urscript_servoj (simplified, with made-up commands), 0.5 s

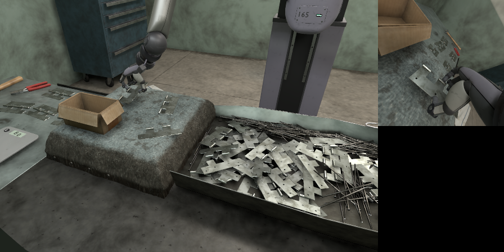R joints 129 47 -14 94 77 39 -43, 384 -519 131, 0 0 -100, -3 -100 0, 27, tips 13 13 92, 13 67 91, 5 38 53, -9 36 47. Torso joints 593. Camera 1054 -22 518, -77 -33 -55, -39 92 0
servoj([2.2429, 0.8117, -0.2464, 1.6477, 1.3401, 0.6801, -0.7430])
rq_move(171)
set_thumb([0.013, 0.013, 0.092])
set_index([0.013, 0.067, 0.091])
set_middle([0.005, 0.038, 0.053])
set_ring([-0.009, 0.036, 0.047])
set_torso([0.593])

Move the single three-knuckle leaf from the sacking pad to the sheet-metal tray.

servoj([2.2933, 0.6297, -0.1289, 1.9599, 1.0107, 0.7232, -0.5596])
rq_move(219)
set_thumb([0.014, 0.028, 0.087])
set_index([0.015, 0.054, 0.087])
set_ring([-0.008, 0.036, 0.047])
